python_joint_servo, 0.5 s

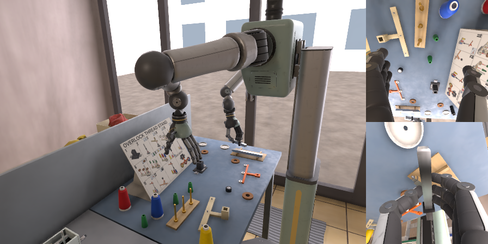R joints 64 59 -112 102 -54 -3 -106, 302 -301 79, -28 18 -94, -58 -81 1, 10, tips 0 -14 144, 23 13 147, 0 14 147, -23 14 146. L joints 81 69 -104 136 -77 -18 -24, 322 294 248, -1 0 -100, 100 1 -1, 126, tips 0 76 145, 23 -74 147, 0 -74 147, -23 -74 147. Torso joints 925. Base. Camera -169 1039 701, 51 -80 -33, -85 -52 -5
right.servo_j([1.111, 1.030, -1.955, 1.778, -0.941, -0.053, -1.846])
right.gripper.move(0.010)
right.move_thumb(0.000, -0.014, 0.144)
right.move_index(0.023, 0.013, 0.147)
right.move_middle(0.000, 0.014, 0.147)
right.move_ring(-0.023, 0.014, 0.146)
left.servo_j([1.408, 1.200, -1.809, 2.375, -1.339, -0.317, -0.417])
left.gripper.move(0.126)
left.move_thumb(0.000, 0.076, 0.145)
left.move_index(0.023, -0.074, 0.147)
left.move_middle(0.000, -0.074, 0.147)
left.move_ring(-0.023, -0.074, 0.147)
torso.move(0.925)
base.move(0.000, 0.000, 0.000)

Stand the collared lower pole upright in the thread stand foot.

right.servo_j([1.107, 1.020, -1.887, 1.670, -0.927, 0.108, -1.554])
right.gripper.move(0.000)
right.move_thumb(0.000, 0.008, 0.132)
right.move_index(0.023, 0.000, 0.141)
right.move_middle(0.000, 0.000, 0.141)
right.move_ring(-0.023, 0.000, 0.140)
left.servo_j([1.406, 1.200, -1.810, 2.374, -1.338, -0.319, -0.418])
